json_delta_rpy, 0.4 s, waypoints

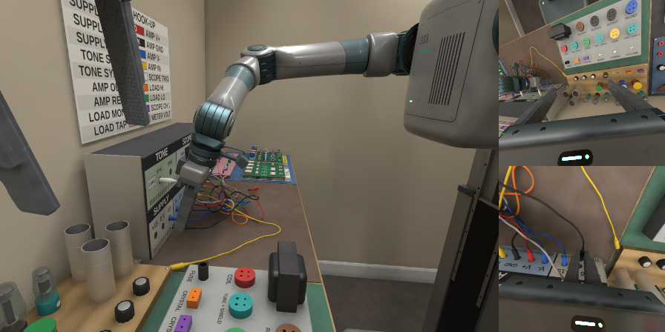R 658 54 54, 31 0 -95, 1 100 0, 11. L 616 385 314, 3 -33 -94, 9 94 -33, 128. Base. Camera 463 610 367, 6 -96 -28, -100 -8 3

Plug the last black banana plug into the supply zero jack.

{"right": {"position": {"x": 15.2, "y": 0.1, "z": -0.2}, "rotation": {"roll": -0.2, "pitch": 0.5, "yaw": 0.0}, "grip": 0.00}, "left": {"position": {"x": 0.1, "y": 0.0, "z": -0.1}}, "base": {"forward": 0.2, "left": 0.0, "turn_left": 0.0}}
